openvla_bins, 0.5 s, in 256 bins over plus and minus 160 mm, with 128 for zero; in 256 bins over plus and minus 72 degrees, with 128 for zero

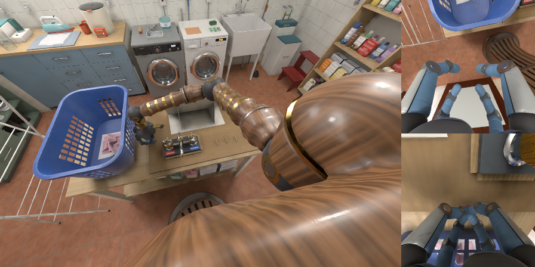R -352 49 923, -7 53 84, -52 70 -49, 0, tips 0 -9 175, 13 0 176, 1 9 173, -11 1 176. L -586 170 307, 0 52 85, 67 -63 39, 60, tips 0 40 178, 40 0 178, 0 -40 179, -40 0 178. Base. Head -28 58. Camera 1658, 0 -52 -85

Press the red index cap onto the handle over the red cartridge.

168 108 70 128 128 128 1 128 128 128 129 128 129 128 128 128 127 128 129 129 128 128 128 128 128 78 128 128 128 128 128 128 128 128 128 128 128 128 128 128 128 128 128
